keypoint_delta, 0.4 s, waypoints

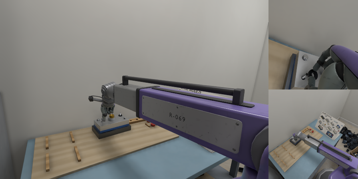R -159 364 785, -7 100 -3, -20 1 98, 1, tips 18 32 105, 18 62 104, 7 33 70, -8 28 64, -17 31 56. Base. Camera 473, 1 23 97, 100 -4 0

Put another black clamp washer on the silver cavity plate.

R491500496501501503503501495t500507495i502489493m500500500r500500499l501500501 B500500500
